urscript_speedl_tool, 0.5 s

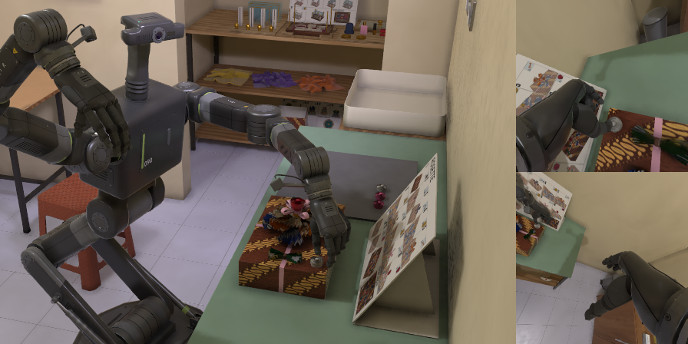R -289 496 1116, 0 100 0, 87 0 -49, 96, tips 15 -12 123, 21 106 124, 4 106 125, -13 107 122, -28 104 102. L 165 862 1272, 0 100 0, -43 -1 90, 23, tips 15 -20 124, 15 -74 125, 6 -43 74, -10 -40 66, -21 -40 59. Base. Camera 977, 1 45 89, 100 -1 0

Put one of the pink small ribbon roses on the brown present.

speedl(in_tool([0.001, -0.001, -0.001, 0.00, 0.00, 0.00]), a=5) # right
rq_move(0) # right
set_thumb([0.000, 0.000, 0.000]) # right
set_index([0.000, 0.000, 0.000]) # right
set_middle([0.000, 0.000, 0.000]) # right
set_ring([0.000, 0.000, 0.000]) # right
set_little([0.000, 0.000, 0.000]) # right
speedl(in_tool([-0.140, 0.115, -0.064, 0.00, -0.01, -0.06]), a=5) # left
rq_move(192) # left
set_thumb([0.000, 0.000, 0.000]) # left
set_index([0.000, 0.000, 0.000]) # left
set_middle([0.000, 0.000, 0.000]) # left
set_ring([0.000, 0.000, 0.000]) # left
set_little([0.000, 0.000, 0.000]) # left
set_base([0.000, 0.000, 0.000])
